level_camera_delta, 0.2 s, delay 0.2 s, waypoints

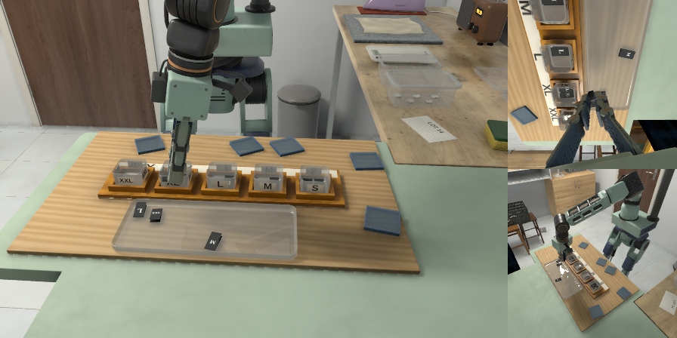R -131 390 577, -21 98 1, 18 5 -98, 11. Base. Camera 492, 0 56 83, 100 0 0

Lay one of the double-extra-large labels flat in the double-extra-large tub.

R469501525513454505499 B500500500
